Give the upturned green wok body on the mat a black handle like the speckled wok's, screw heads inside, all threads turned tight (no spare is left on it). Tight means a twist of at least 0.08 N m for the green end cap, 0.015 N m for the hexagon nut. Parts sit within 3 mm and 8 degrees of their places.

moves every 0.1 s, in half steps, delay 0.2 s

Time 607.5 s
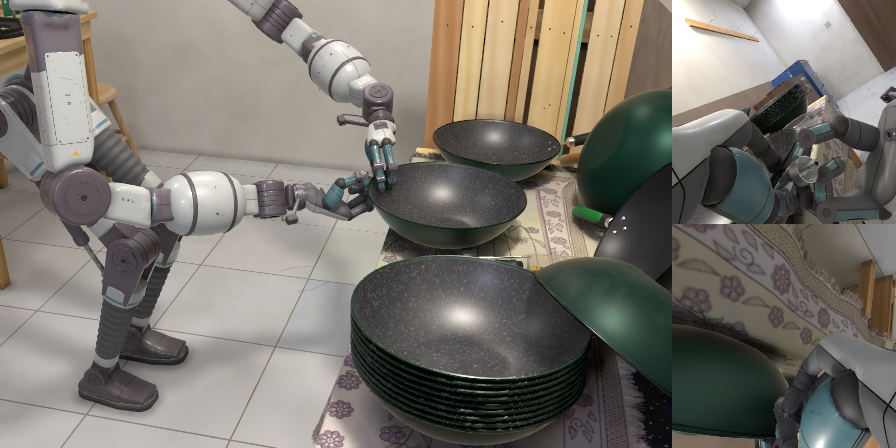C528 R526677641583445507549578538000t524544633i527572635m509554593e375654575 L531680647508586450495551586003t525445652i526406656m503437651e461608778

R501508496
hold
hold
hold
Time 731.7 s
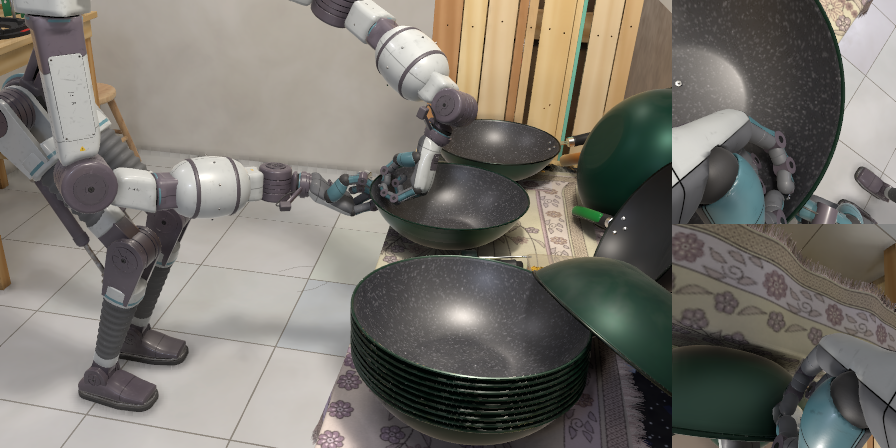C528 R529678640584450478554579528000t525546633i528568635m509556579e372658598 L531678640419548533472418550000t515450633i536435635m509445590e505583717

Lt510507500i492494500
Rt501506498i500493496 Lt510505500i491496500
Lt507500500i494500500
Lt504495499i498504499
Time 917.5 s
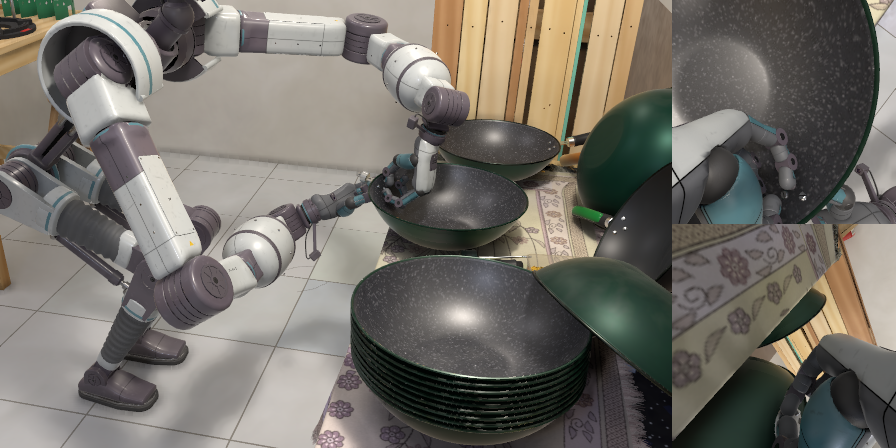C528 R531681642575449457548497587000t524546633i527568635m508554584e437689539 L534681643427555541457417535000t515452633i536431636m509444591e523613736

Lt507501500i494500500
Lt504496499i498504499
Lt501492499i500507499
Rt499502499m500500501 Lt500493499i501507499
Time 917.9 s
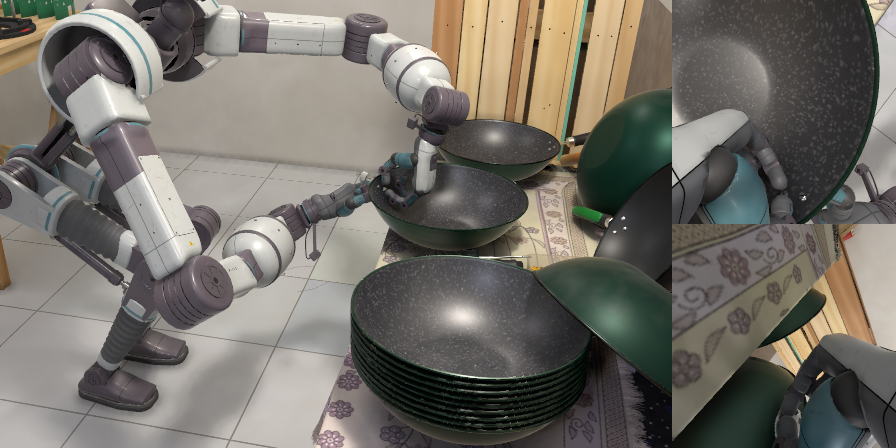C528 R531681642575449457548497587000t524546633i527568635m508554584e437689539 L534681643427555541457417535000t525456633i527429636m509444591e523613736

Lt499495499
Li501505498
Lt498498500i502505498
Lt497497500i503505498
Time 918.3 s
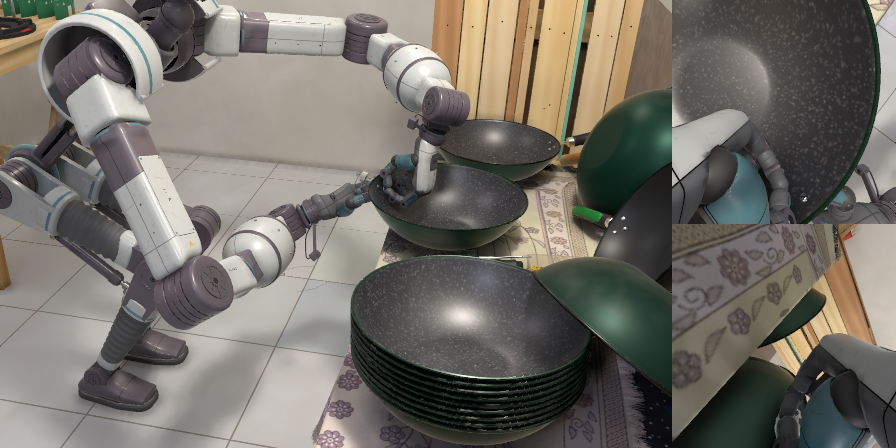C528 R531681642575449457548497588000t524546633i527568635m508554585e437689539 L534681643427555541457417535000t525450632i528432636m509444591e523613736

Lt496497500
Lt496496500i502506498
Li502507498
Lt498497500
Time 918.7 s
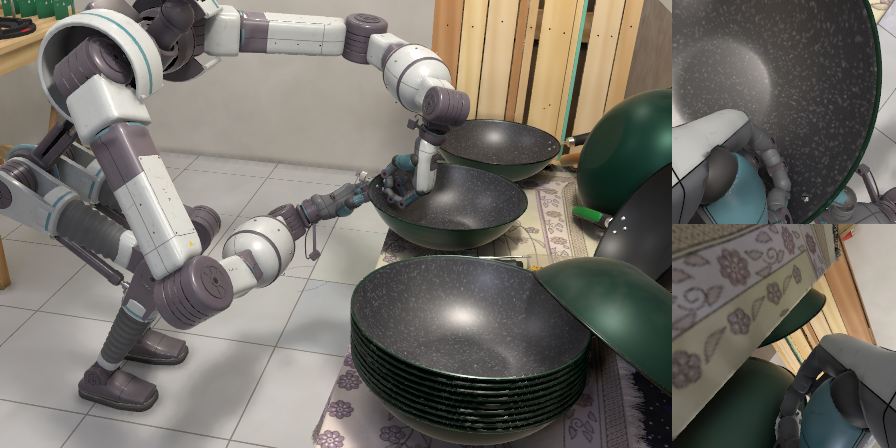C528 R531681642575449457548497587000t523546633i527568635m508554585e437689539 L534681643427555541457417535000t521447632i531433637m509444591e523613736

Lt496502501i502503499
Lt494504501i503500499
Lt494505501i504498499
Lt497505501i503497499
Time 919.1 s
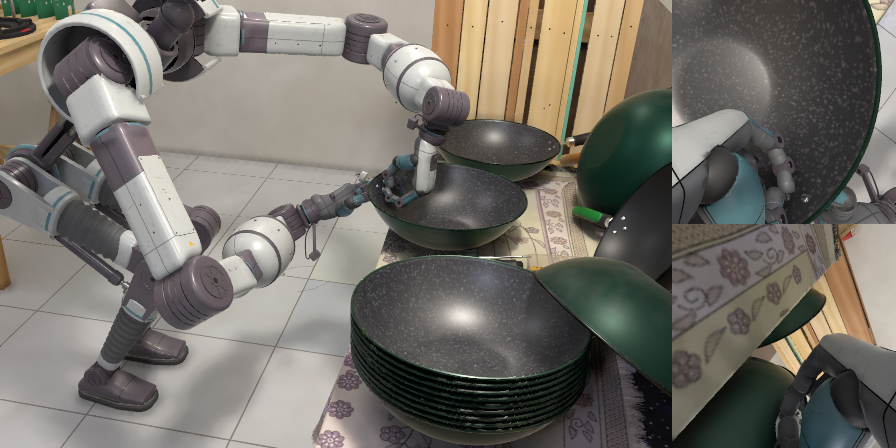C528 R531681642575449457548497587000t523546633i527568635m508554585e437689539 L534681643427555541457417535000t517447632i535435637m509444591e523613736

Lt502506501i498495500
Lt508507500i493494500
Lt511506500i490494500
Li492498500
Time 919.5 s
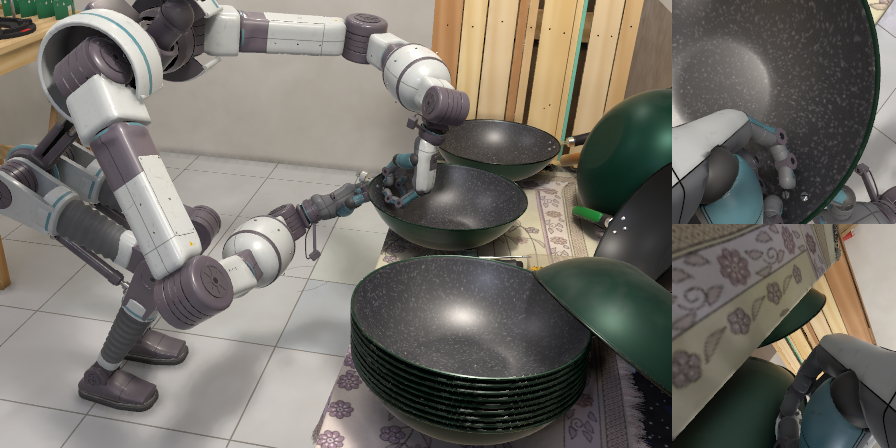C528 R531681642575449457548497587000t523546633i527568635m508554585e437689539 L534681643427555541457417535000t519455633i533429636m509444591e523613736

Lt505498499i496502499
Rt502502499 Lt502494499i499507499
Lt501492498i501508498
Lt500494499
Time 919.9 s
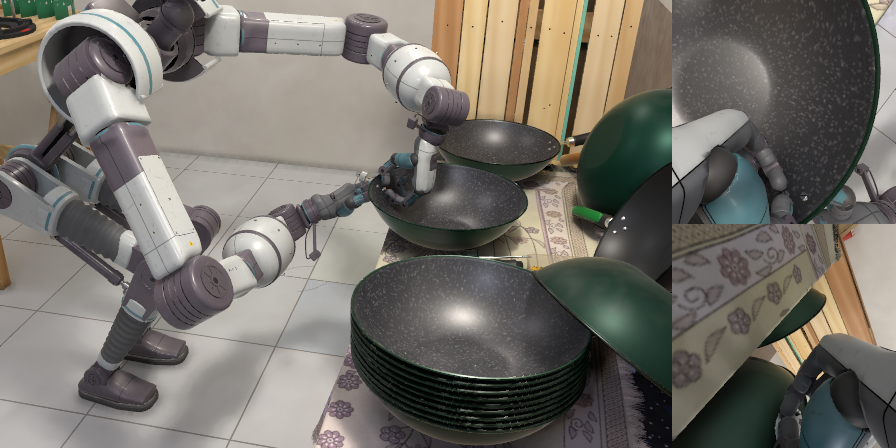C528 R531681642575449457548497587000t523546633i527568635m508554585e437689539 L534681643427555541457417535000t525455632i527430635m509444591e523613736

Lt499496499
L500498500t498498500i502504499
Lt497498500i503505499
Lt496497500
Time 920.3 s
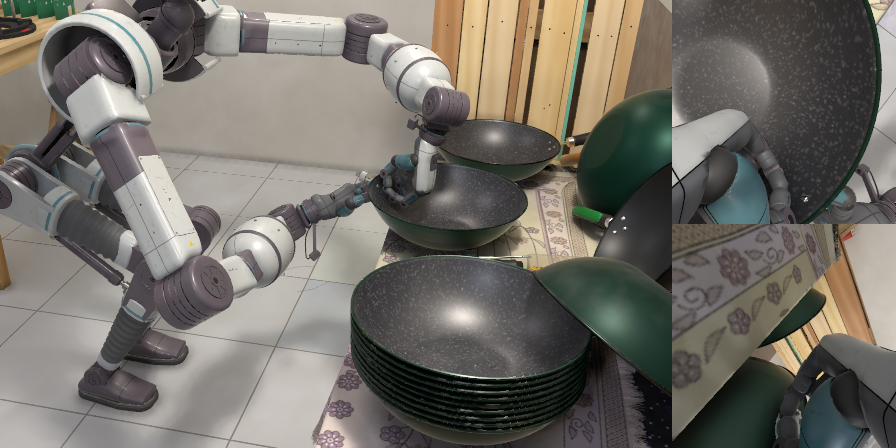C528 R531681642575449457548497587000t524546633i527568635m508554585e437689539 L534681643427555541457417535000t525450632i528432636m509444591e523613736

Li503506498
Lt497496499
Li502507497
Lt498497500
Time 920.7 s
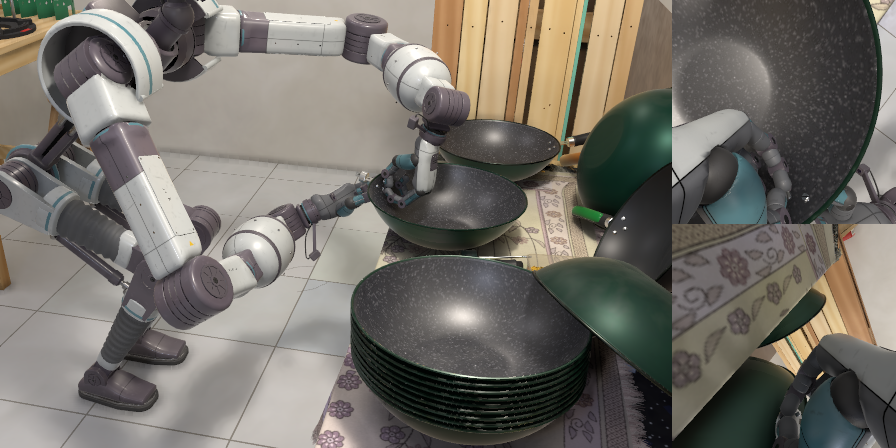C528 R531681642575449457548497587000t524546633i527568635m508554585e437689539 L534681643427555541457417535000t521447632i533433637m509444591e523613736

Lt495502502i502502499
Lt493505502i503498500
Lt494506502i503497500
Lt499507501i500495500
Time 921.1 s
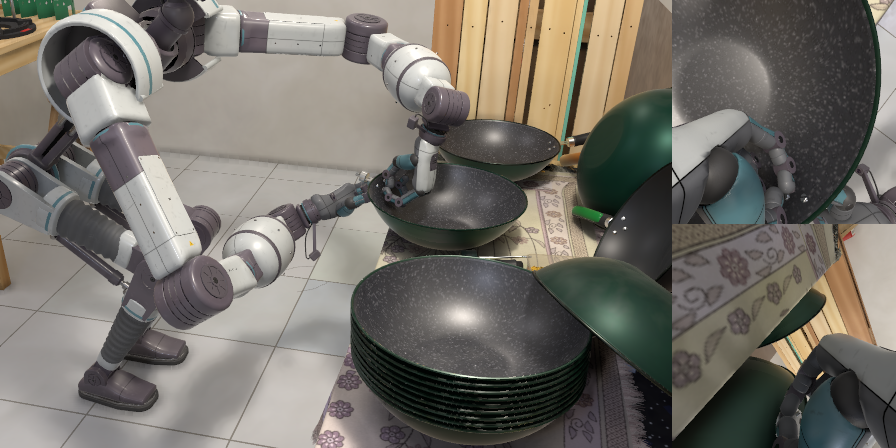C528 R531681642575449457548497587000t524546633i527568635m508554585e437689539 L534680643427555541457417535000t516447632i536436636m509444591e523613736

Lt506508500i495494499
Lt510507500i491494500
Lt510504500i491496500
Lt507500500i495500500
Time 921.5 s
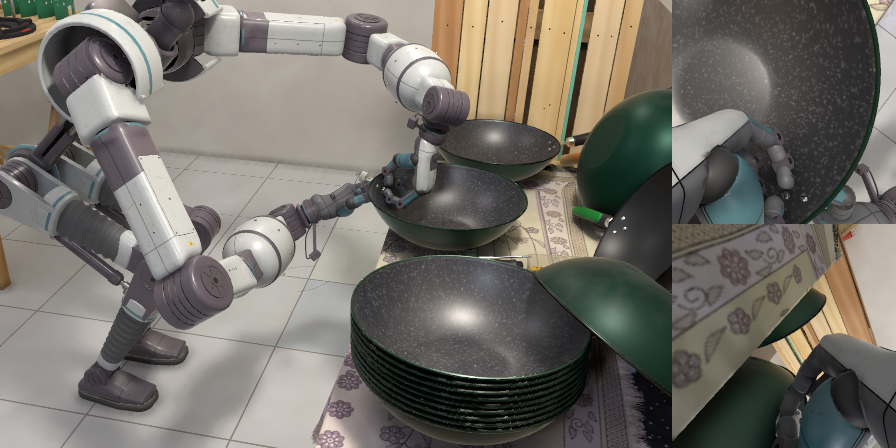C528 R531681642575449457548497587000t524546633i527568635m508554585e437689539 L534681643427555541457417535000t521457633i530428636m509444591e523613736

Lt504495499i499505499
Lt502492498i501508498
Lt500493498i501507498
Lt499496499
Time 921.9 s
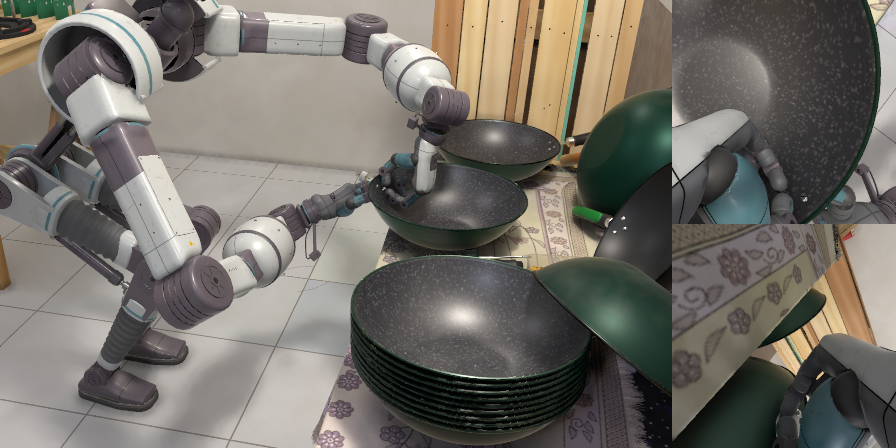C528 R531681642575449457548497587000t524546633i527568635m508554585e437689539 L534681643427555541457417535000t526452632i528432636m509444591e523613736

L500498500t498498499
Lt497498500i502505499
Lt497497500i503505499
Lt496497500
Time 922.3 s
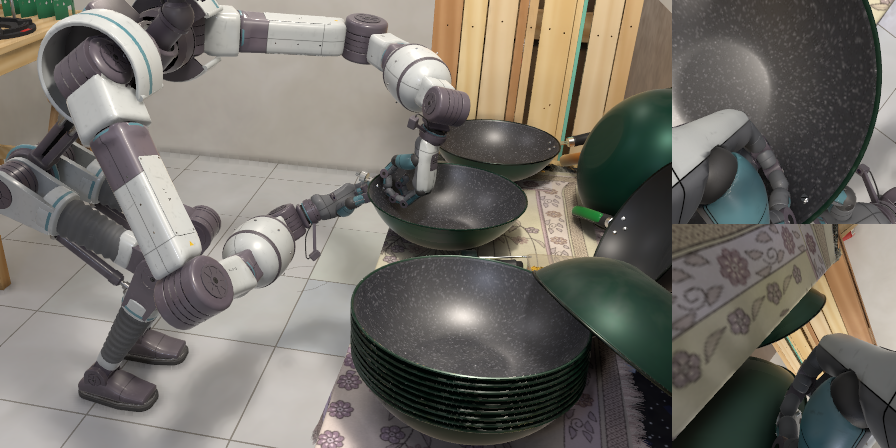C528 R531681642575449457548497587000t524546633i527568635m508554585e437689539 L535681643427555541457417535000t524449632i529433636m509444591e523613736

Lt497496500i503506498
Lt497496499
Li501507497
Lt496502501i502502499
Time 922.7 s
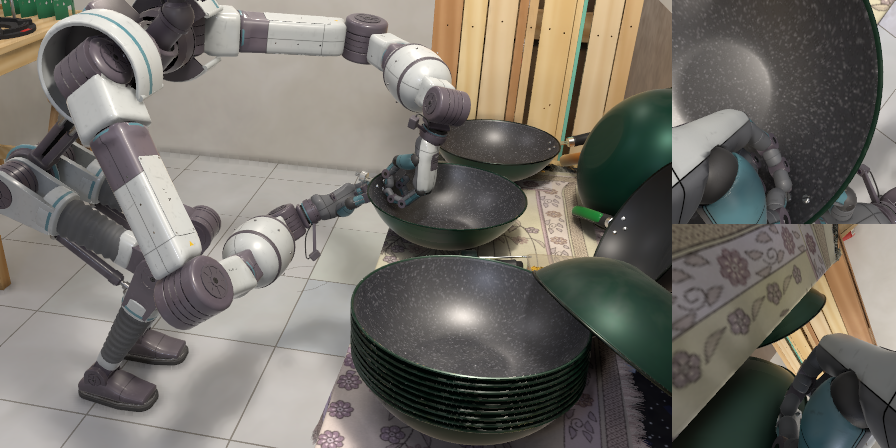C528 R531681642575449457548497587000t524546633i527568635m508554585e437689539 L535681643427555541457417535000t520446632i533434637m509444591e523613736

Lt494504501i503500499
Lt493505501i503498499
Lt497505501i502497500
Lt503507500i497494500
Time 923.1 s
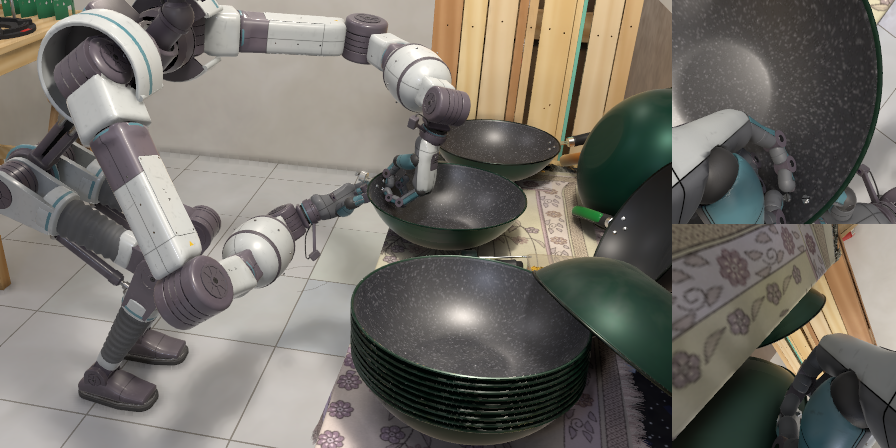C528 R531681642575449457548497588000t524546633i527568635m508554585e437689539 L534680643427555541457417535000t513450633i537434636m509444591e523613736

Lt509508500i492494500
Lt511506500i490495500
Lt508502500i493499500
Lt504496499i497503499
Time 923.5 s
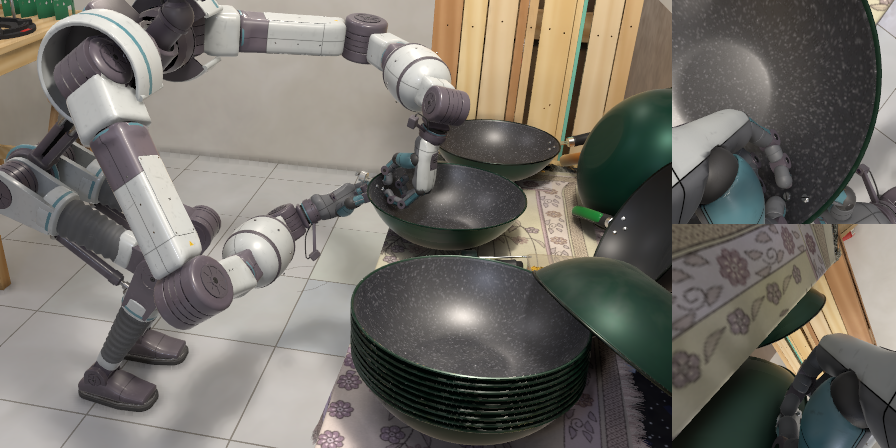C528 R531681642575449457548497588000t524546633i527568635m508554585e437689539 L534680643427555541457417535001t521457633i530428636m509444591e523613736

Lt502493499i500507499
Lt501492499i501507499
Lt500495499i501506499
Lt499497499
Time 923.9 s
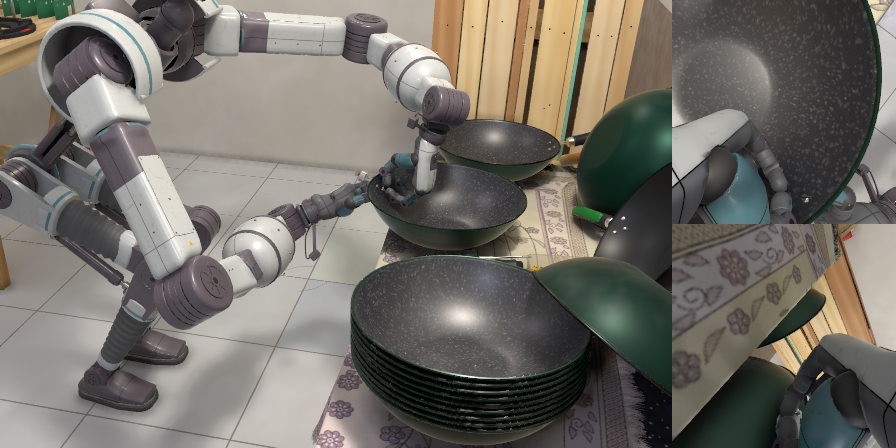C528 R531681642575449457548497588000t524546633i527568635m508554585e437689539 L534680643427555541457417535000t525451632i528433635m509444591e523613736

Lt498498499i502503499
Lt497497499i503504499
Lt496496500
L500500500i502504499
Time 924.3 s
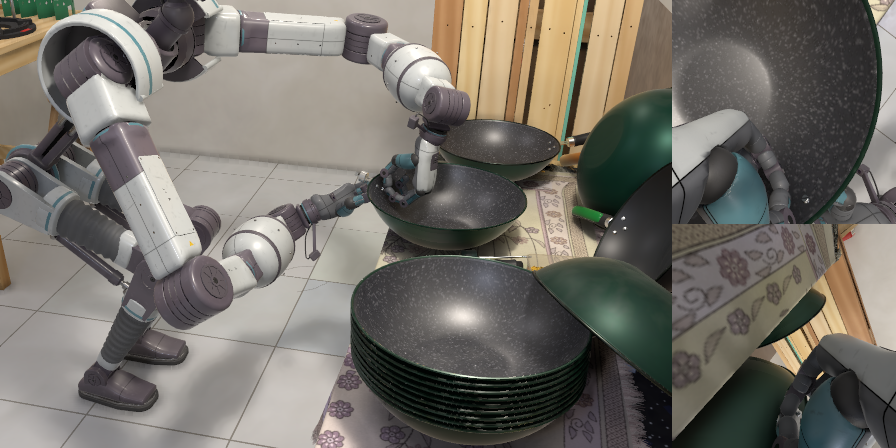C528 R531681642575449457548497588000t524546633i527568635m508554585e437689539 L534680643427555541457417535000t524450632i529434635m509444591e523613736

Lt497495500i502504499
Lt498495499i502505499
hold
Lt495502500i503498500
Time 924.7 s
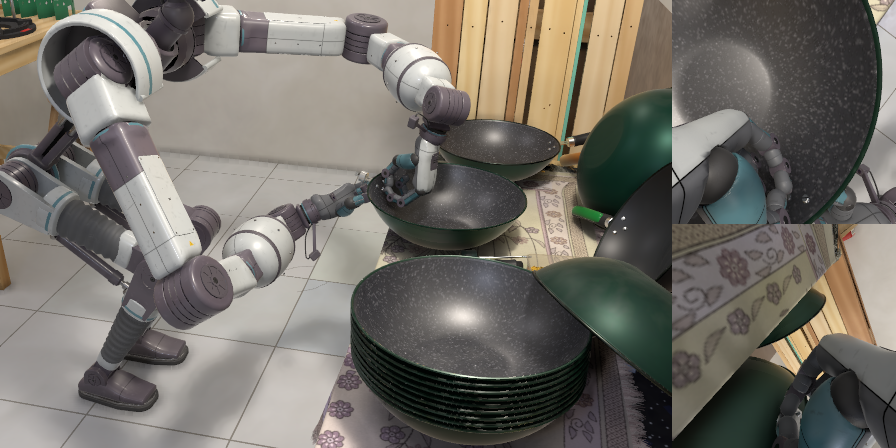C528 R531681642575449457548497587000t524546633i527568635m508554585e437689539 L535680643427555541457417535000t519447633i533437635m509444591e523613736

Lt493504501i504495501
L500500500t495505501
Lt500507500i500494501
Lt507508500i494493500
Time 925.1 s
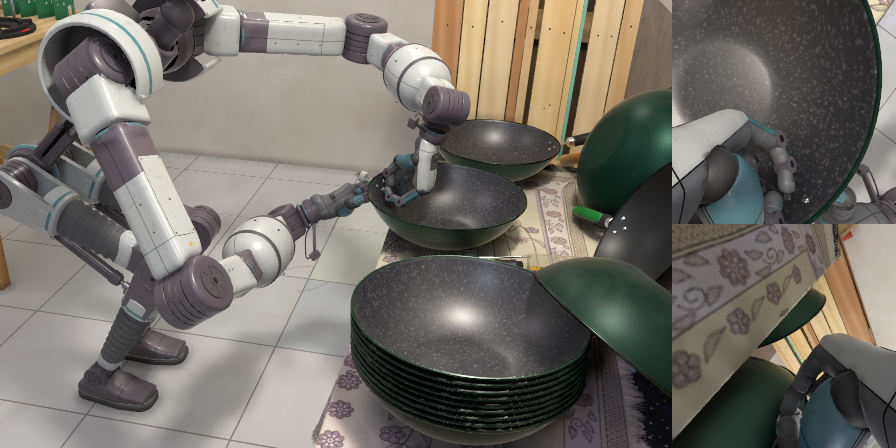C528 R531681642575449457548497587000t524546633i527568635m508554585e437689539 L535680643427555541457417535000t513450633i537434636m509444591e523613736

Lt511507500i491494500
Lt510503500i492497500
Lt506498499i496502499
Lt503494499i499506499
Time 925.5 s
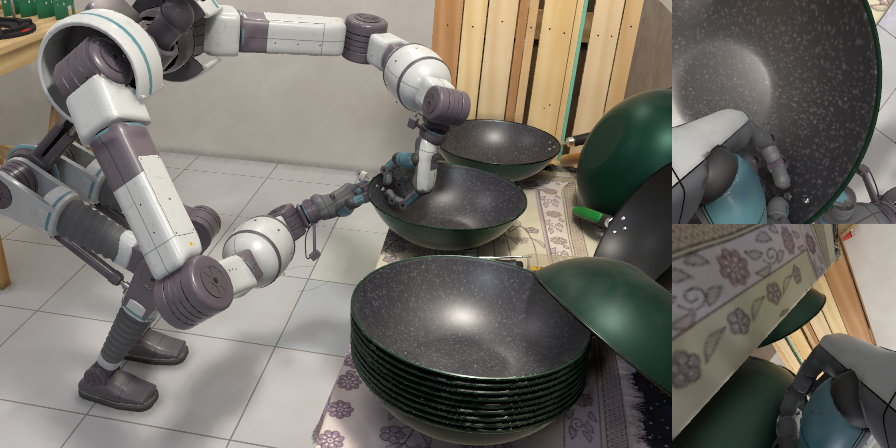C528 R531681642575449457548497587000t524546633i527568635m508554585e437689539 L535680643427555541457417535001t523458633i529427636m509444591e523613736

Lt501492498i500508498
Lt500494499
Lt499496499i501504499
Lt498497499
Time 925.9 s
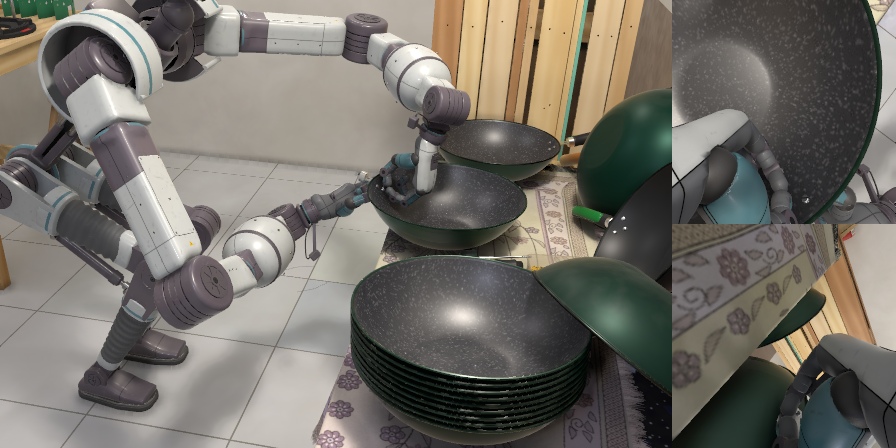C528 R531681642575449457548497587000t524546633i527568635m508554585e437689539 L535680643427555541457417535000t525451632i528434635m509444591e523613736

Lt497497499i502503499
Lt497496499i503503499
Lt496496499i503504499
Lt497495499i503505499
Lt497495499
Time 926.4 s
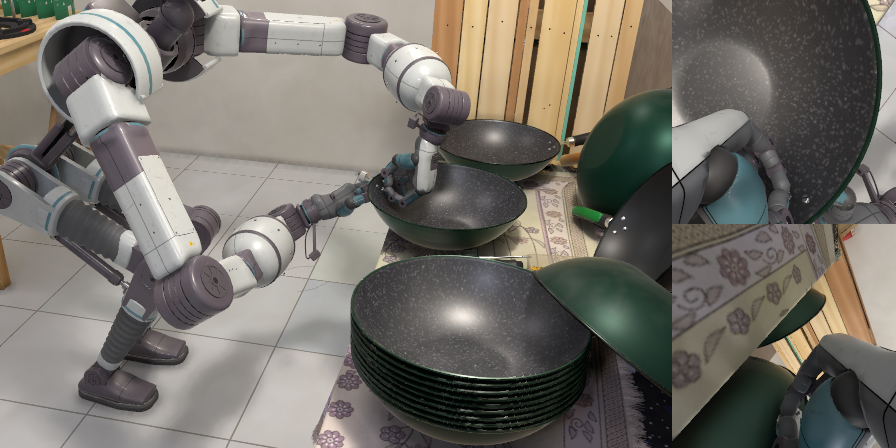C528 R531681642575449457548497587000t524546633i527568635m508554585e437689539 L535680643427555541457417535000t522449632i531435635m509444591e523613736

Li501504499
Lt496501501i502499501
Lt494504501i504497501
Li504496501
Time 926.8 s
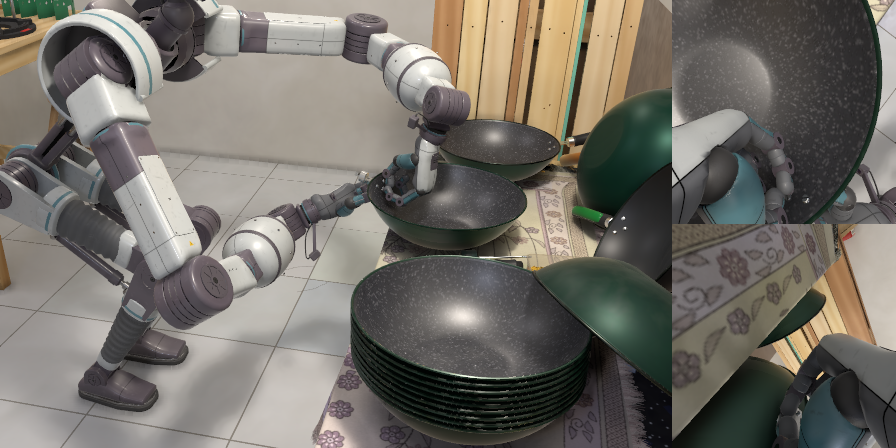C528 R531681642575449457548497587000t524546633i527568635m508554585e437689539 L535680643427555541457417535000t518446632i534438635m509444591e523613736

Lt498506500i502494500
Lt505507500i497493500
Lt510507500i492493500
Lt510505500i490495500
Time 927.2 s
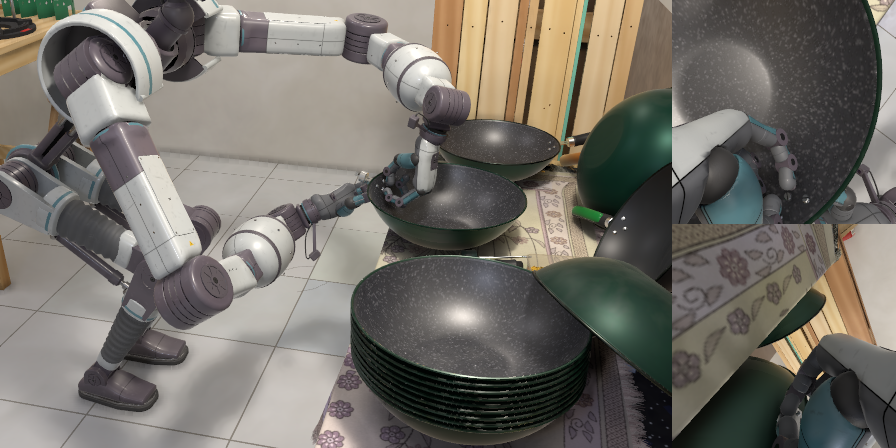C528 R531681642575449457548497587000t524546633i527568635m508554585e437689539 L535680643427555541457417535000t515453633i536431636m509444591e523613736

Lt507501500i494500500
Lt504496499i498505499
Rt500502500 Lt502492499i501508499
Lt500493499i501507499
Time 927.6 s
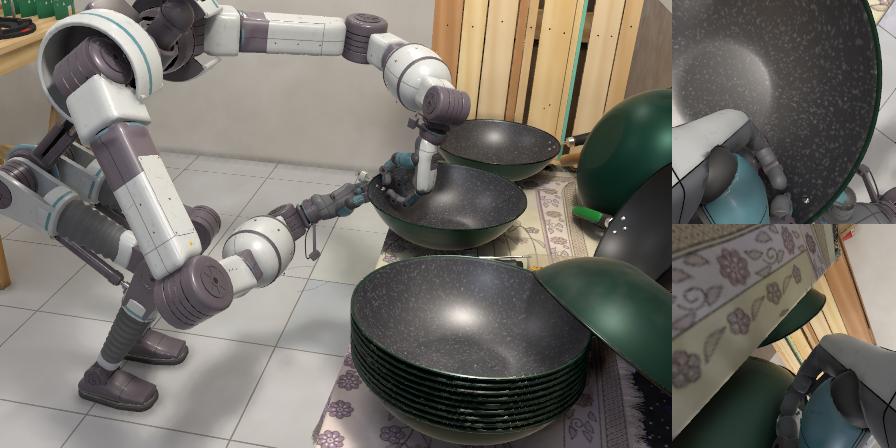C528 R531681642575449457548497587000t524546633i527568635m508554585e437689539 L535680643427555541457417535000t525455632i528430635m509444591e523613736

Lt499495499
Lt498497499
Lt497497499i501503499
Lt497497499i502503499
Lt497496499i503504499
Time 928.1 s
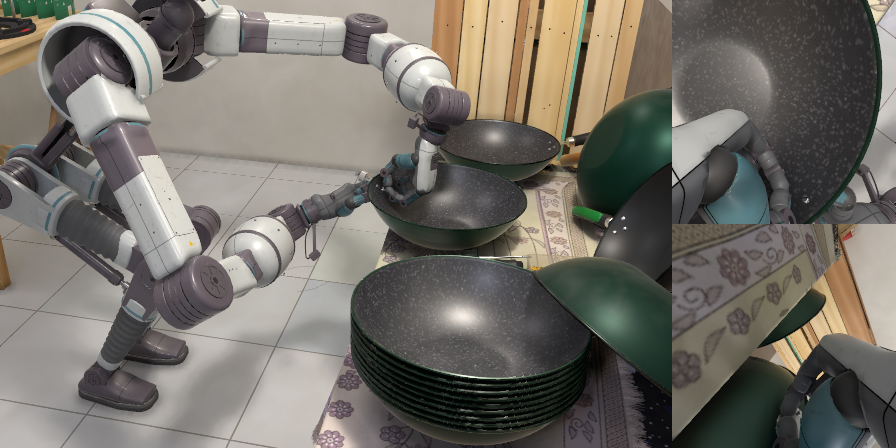C528 R531681642575449457548497587000t524546633i527568635m508554585e437689539 L535680643427555541457417535000t524450632i528434635m509444591e523613736

Lt497495500i503504499
Li502505499
Lt498495499
Lt496500500i502500500
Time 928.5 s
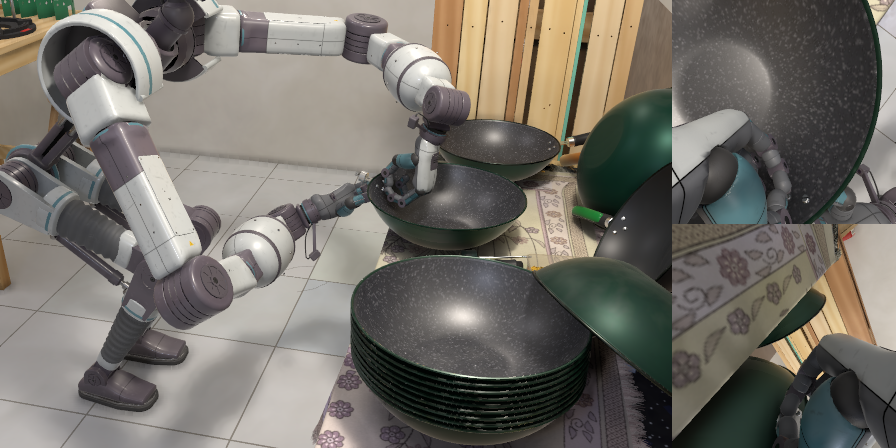C528 R531681642575449457548497587000t524546633i527568635m508554585e437689539 L535680643427555541457417535000t520448633i532436636m509444591e523613736

Lt494502500i504498500
Lt494504500i505496500
Lt497505501i504496501
Lt502507501i499494501
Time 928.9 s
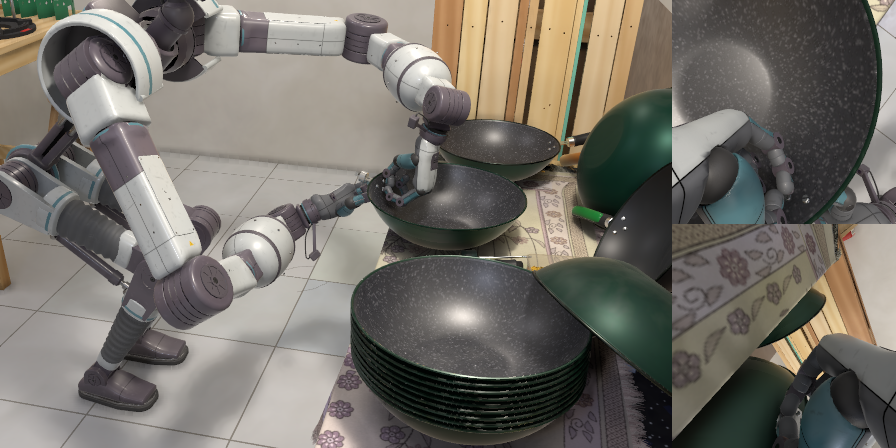C528 R531681642575449457548497587000t524546633i527568635m508554585e437689539 L535680643427555541457417535000t515448633i535436635m509444591e523613736

Lt508507500i493493500
Lt511506500i490494500
Lt509502499i492498499
Lt505498499i496503499
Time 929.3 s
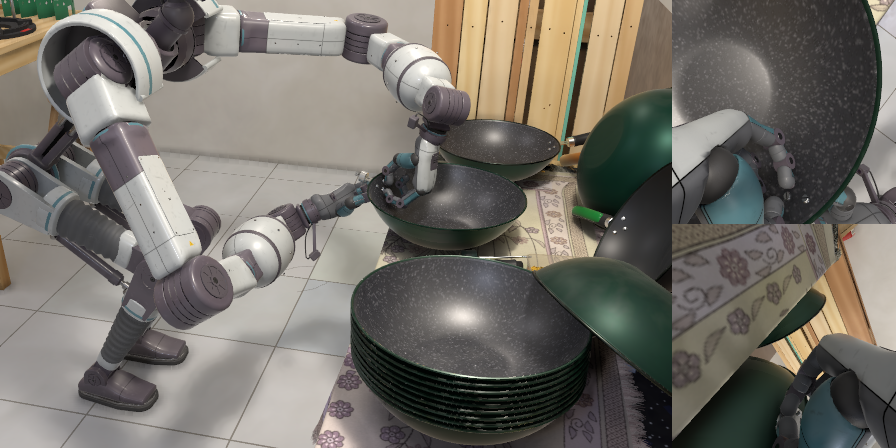C528 R531681642575449457548497587000t524546633i527568635m508554585e437689539 L535680643427555541457417535000t518456633i533429636m509444591e523613736

Lt502493499i499507499
Lt501492499i501508499
Lt500494499
Lt499497499
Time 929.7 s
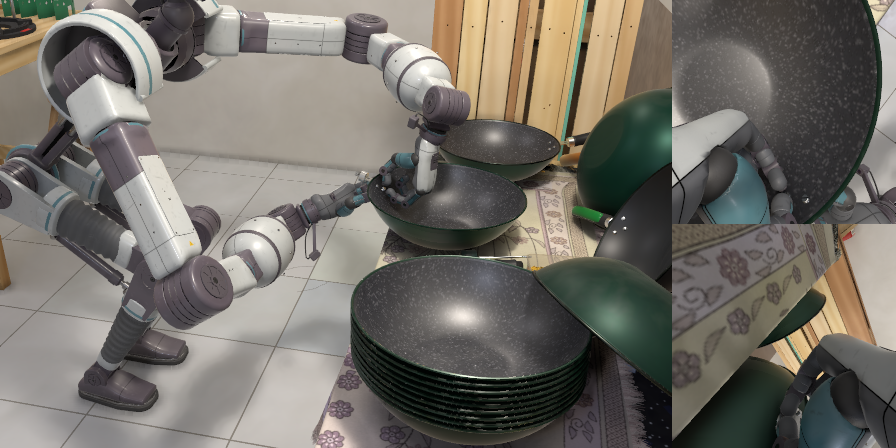C528 R531681642575449457548497587000t524546633i527568635m508554585e437689539 L535680643427555541457417535000t525453632i527432635m509444591e523613736

Lt497497499i501503499
Lt497497499i502503499
Lt497496499i503504499
Lt497496499i503504499
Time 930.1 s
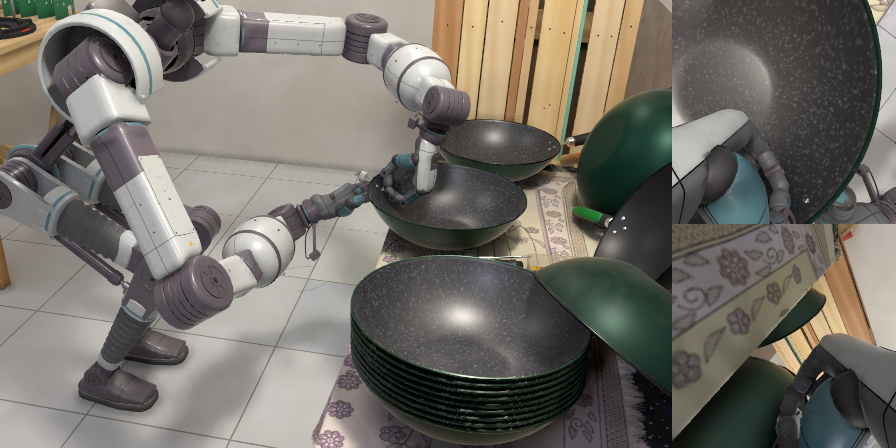C528 R531681642575449457548497587000t524546633i527568635m508554585e437689539 L535680643427555541457417535000t523450632i529434635m509444591e523613736

Lt497495499
Li501505498
Lt498495500i501504499
Lt495501501i503500500
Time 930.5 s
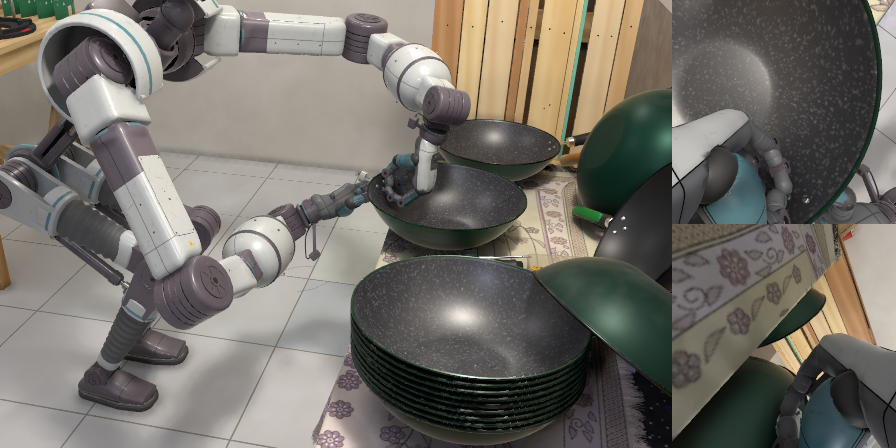C528 R531681642575449457548497587000t524546633i527568635m508554585e437689539 L535680643427555541457417535000t520448632i532436636m509444591e523613736

Lt493503501i505497501
Lt495505500i505496500
Lt499506500i501494500
Lt506508500i496493501
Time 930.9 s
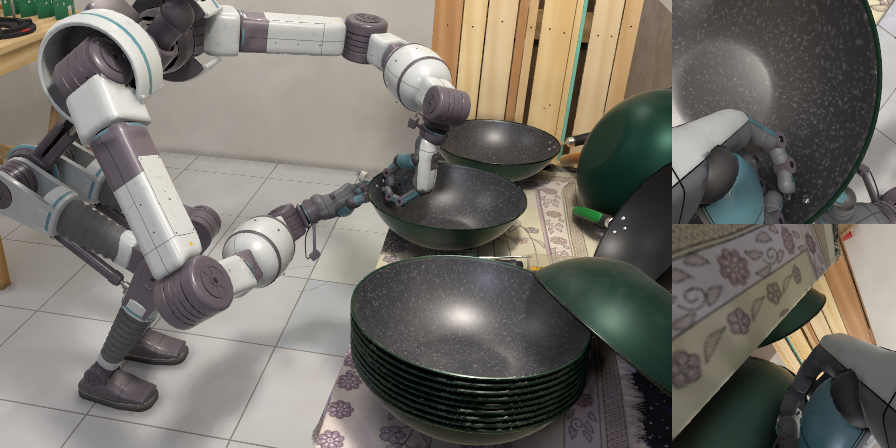C528 R531681642575449457548497587000t524546633i527568635m508554585e437689539 L535680643427555541457417535000t513449633i536435635m509444591e523613736

Lt510507500i491493500
Lt510504500i491496500
Lt506500500i494501500
Lt503495499i498505499
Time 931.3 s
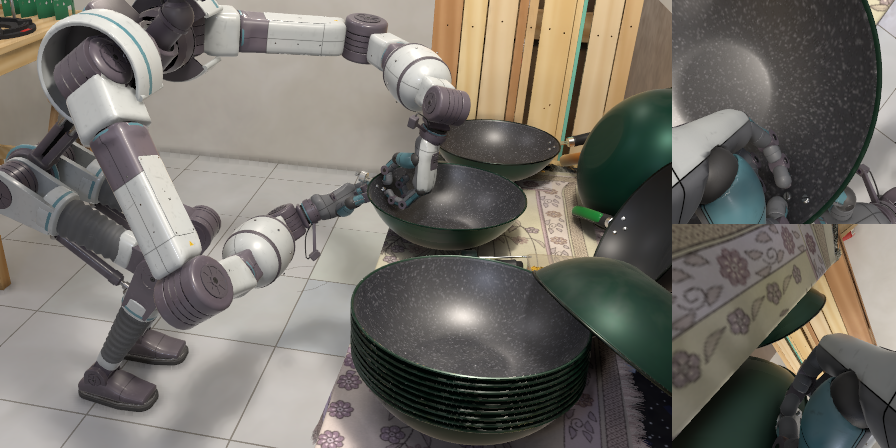C528 R531681642575449457548497587000t524546633i527568635m508554585e437689539 L535680643427555541457417535001t522457633i529427636m509444591e523613736

Lt502492499i501508499
Lt500493498i501507498
hold
Li501503499
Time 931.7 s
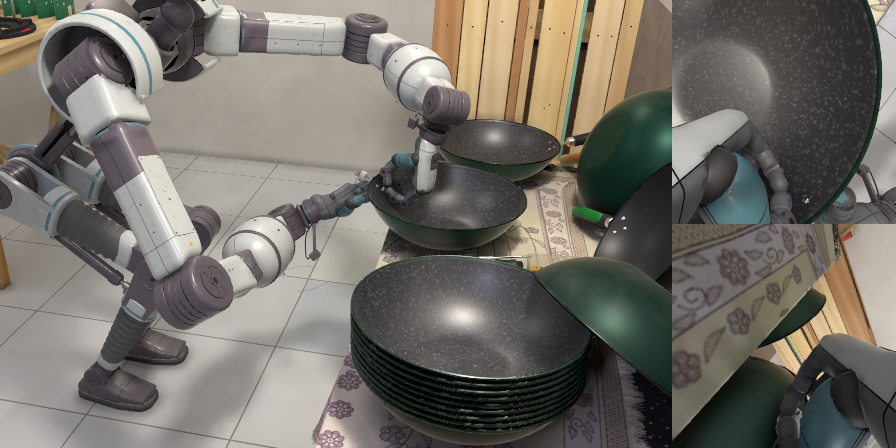C528 R531681642575449457548497587000t524546633i527568635m508554585e437689539 L535680643427555541457417535000t525451632i528434635m509444591e523613736

Lt498497499
Lt497497499i502503499
Lt497496499i503503499
Lt497496499i503504499
Lt497495500i502504499
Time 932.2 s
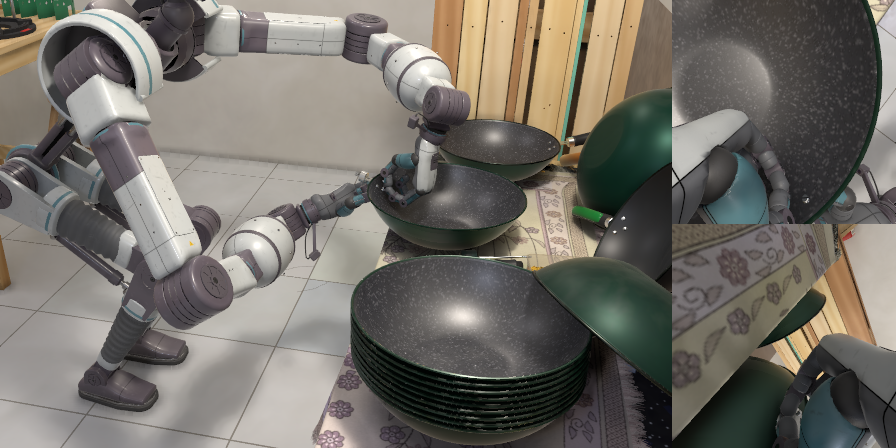C528 R531681642575449457548497587000t524546633i527568635m508554585e437689539 L535680643427555541457417535000t523450632i529434635m509444591e523613736

Li501504499
Lt496501501i502499501
Lt495504501i504497501
Lt495505501i505496501
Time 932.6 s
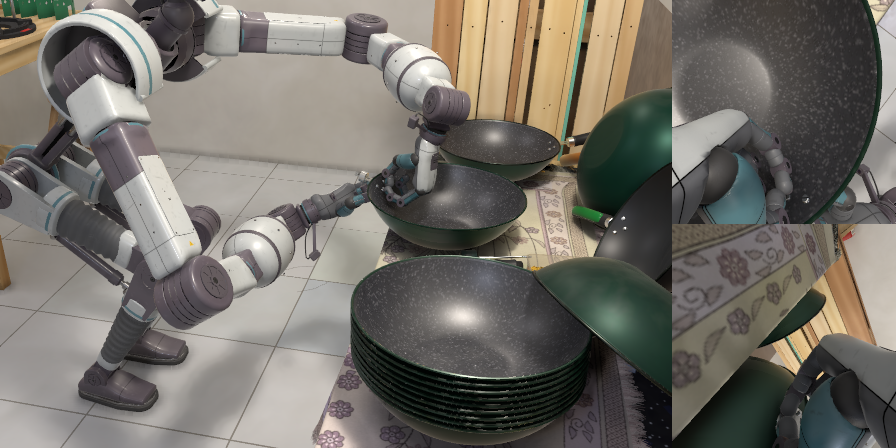C528 R531681642575449457548497587000t524546633i527568635m508554585e437689539 L535680643427555541457417535000t519447632i533437635m509444591e523613736

Lt498505500i502495500
Lt503506500i497494500
Lt508506500i492494500
Lt510505500i491496500
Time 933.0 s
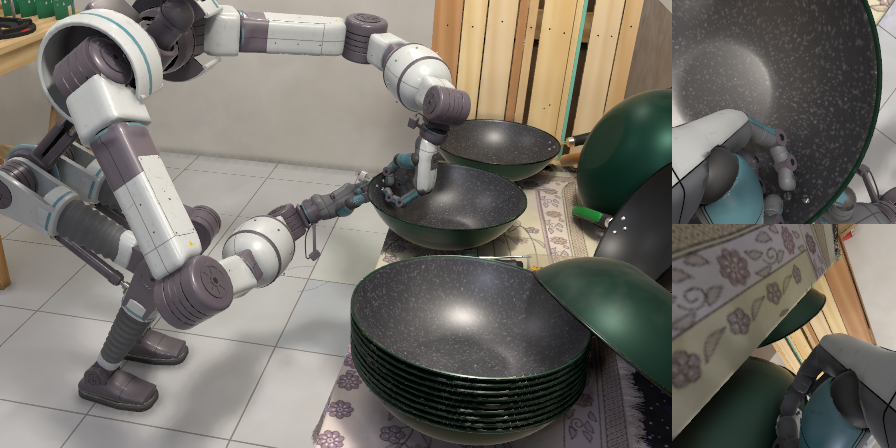C528 R531681642575449457548497587000t524546633i527568635m508554585e437689539 L535680643427555541457417535000t514452633i536432636m509444591e523613736

Lt507501500i494499500
Lt504496499i498504499
Lt502493499i501507499
Lt501492499i501508499
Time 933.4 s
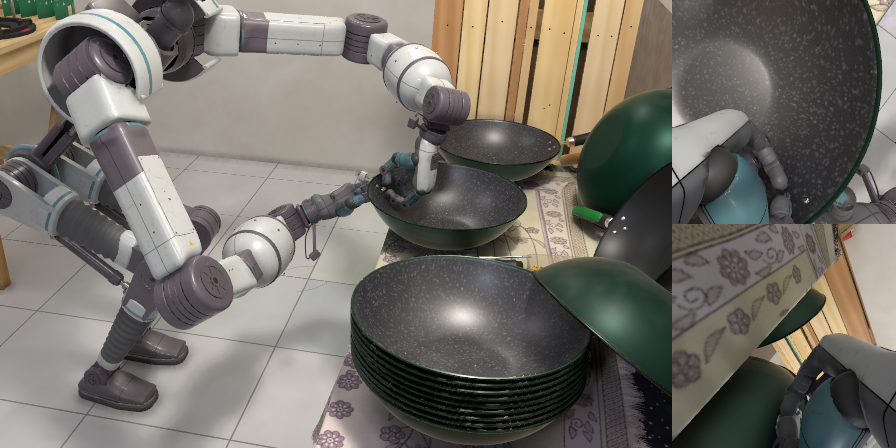C528 R531681642575449457548497587000t524546633i527568635m508554585e437689539 L535680643427555541457417535001t524457633i527428636m509444591e523613736

Lt500495499
Lt499497499i500503499
hold
Lt499498499
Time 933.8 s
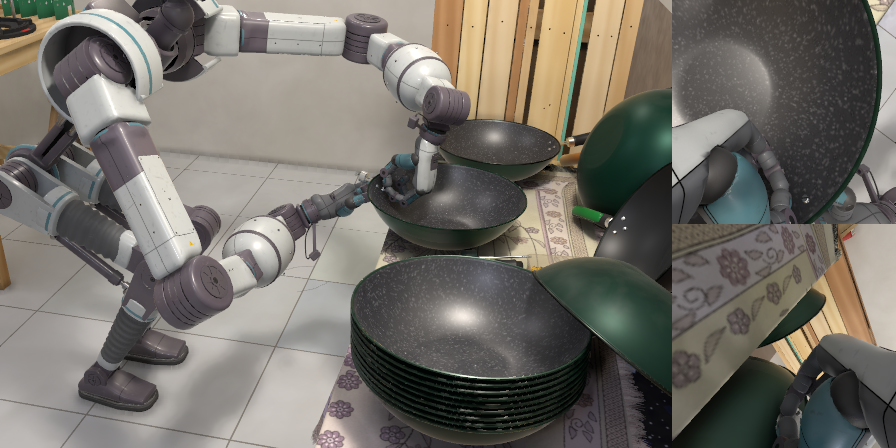C528 R531681642575449457548497587000t524546633i527568635m508554585e437689539 L535680643427555541457417535000t525451632i528434635m509444591e523613736

hold
Lt499498499i501502499
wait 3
Lt498504501i501496501
Lt497507501i501493501
Lt498507501
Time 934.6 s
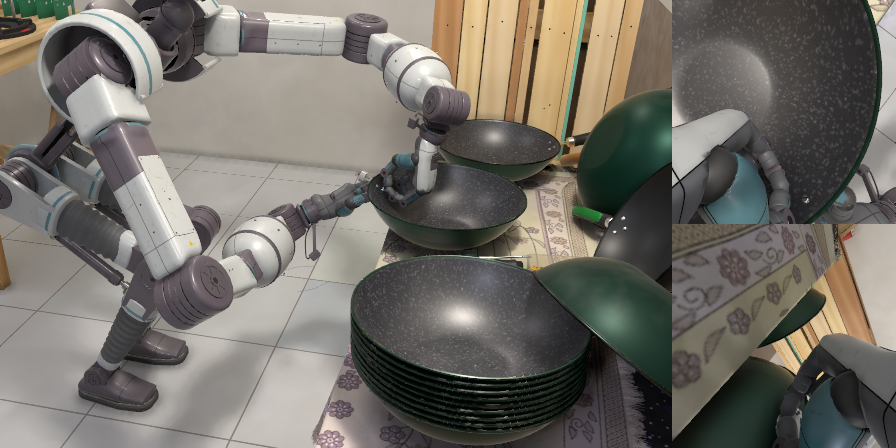C528 R531681642575449457548497587000t524546633i527568635m508554585e437689539 L535680643427555541457417535000t524451632i529434635m509444591e523613736

Lt500505500i500496500
Lt502502500i498498500
Lt503501500
Lt503499500i498500500
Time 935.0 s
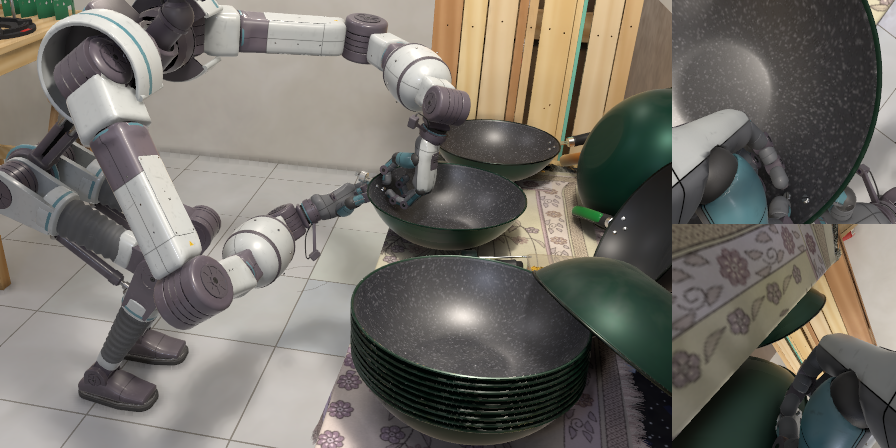C528 R531681642575449457548497587000t524546633i527568635m508554585e437689539 L535680643427555541457417535002t523458633i529427636m509444591e523613736

Lt502497499i500503499
Lt501493499i500506499
Lt501492498i501508498
Lt500493499i501507499
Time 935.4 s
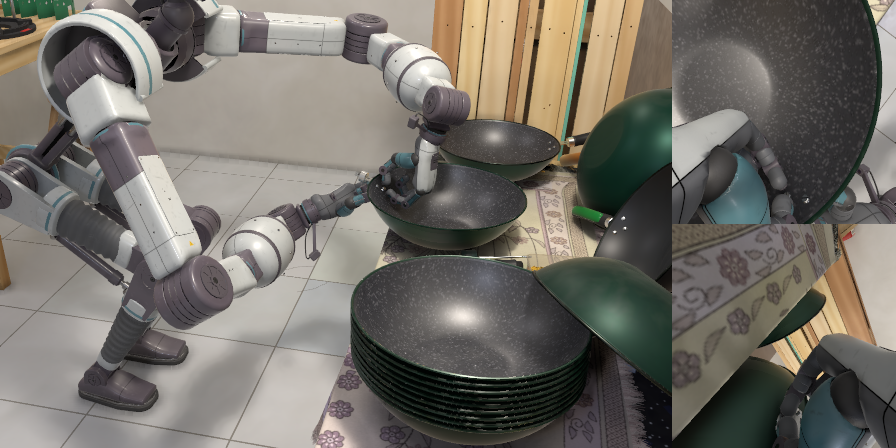C528 R531681642575449457548497587000t524546633i527568635m508554585e437689539 L535680643427555541457417535000t525455632i527429635m509444591e523613736

Lt499496499
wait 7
Lt501499499i500501499
Lt500503500i499497500
Lt499507501i499493501
Lt499507501
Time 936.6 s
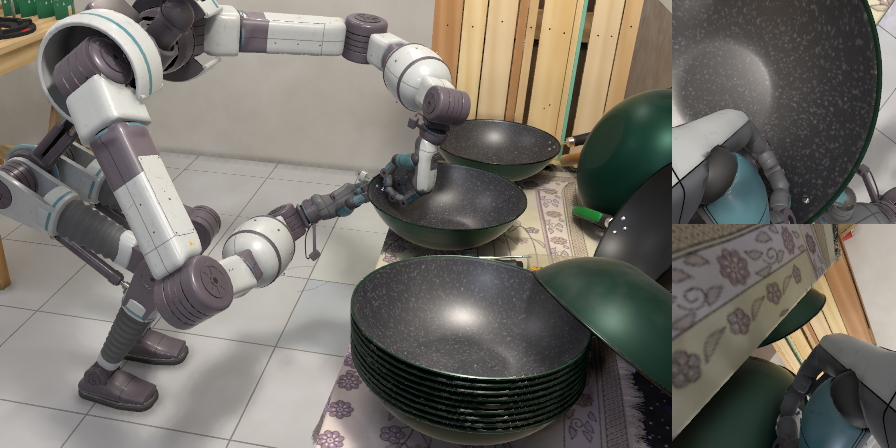C528 R531681642575449457548497587000t524546633i527568635m508554585e437689539 L535680643427555541457417535000t525451632i528433635m509444591e523613736

hold
Li501498500
hold
Li500499500
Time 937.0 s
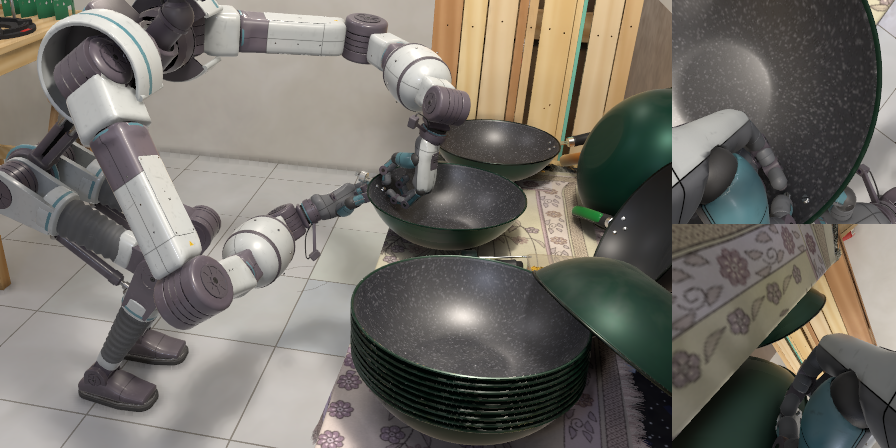C528 R531681642575449457548497587000t524546633i527568635m508554585e437689539 L535680643427555541457417535002t524458633i528427636m509444591e523613736

Li499500500
Li499499499m500501502
Li499499499
hold
R500500500t501503499i501497499m500500499
R498502500m500501498
